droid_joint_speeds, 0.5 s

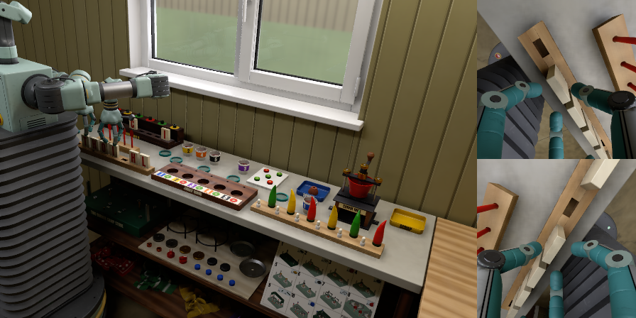R joints 94 31 -106 127 -123 92 65, 370 -106 104, 0 0 -100, -100 -7 0, 43, tips 0 -30 146, 25 15 146, -25 15 147. L joints 72 26 -80 128 -146 126 59, 356 73 104, -1 0 -100, 100 7 -1, 43, tips 0 30 146, 26 -15 146, -25 -15 146. Torso joints 389. Base. Camera -696 -1445 809, 77 48 -42, 56 -83 7

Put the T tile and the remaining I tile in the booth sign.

[-0.08, 0.00, -0.05, -0.02, -0.11, -0.05, 0.02, 0.80, 0.000, 0.018, 0.000, -0.012, -0.009, 0.000, 0.012, -0.009, 0.000, -0.08, 0.01, -0.07, -0.01, -0.09, -0.06, 0.03, 0.79, 0.000, -0.017, 0.001, -0.013, 0.007, 0.000, 0.009, 0.006, 0.001, 0.000, 0.000, 0.000, 0.000]
